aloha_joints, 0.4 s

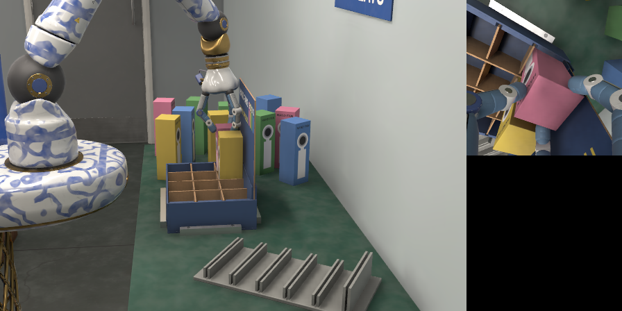R joints -13 27 18 108 -20 44 47, 477 188 176, 10 -6 -99, 99 -6 11, 55, tips 0 -30 145, 35 17 146, -34 17 146. Torso joints 580. Base. Camera 244 -1251 569, 17 94 -31, 98 -17 0
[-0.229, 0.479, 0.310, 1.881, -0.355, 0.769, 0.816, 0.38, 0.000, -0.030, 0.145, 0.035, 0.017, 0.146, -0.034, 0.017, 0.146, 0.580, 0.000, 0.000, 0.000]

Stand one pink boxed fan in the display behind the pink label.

[-0.235, 0.482, 0.309, 1.876, -0.356, 0.770, 0.822, 0.37, 0.000, -0.030, 0.145, 0.035, 0.017, 0.146, -0.034, 0.017, 0.146, 0.580, 0.000, 0.000, 0.000]
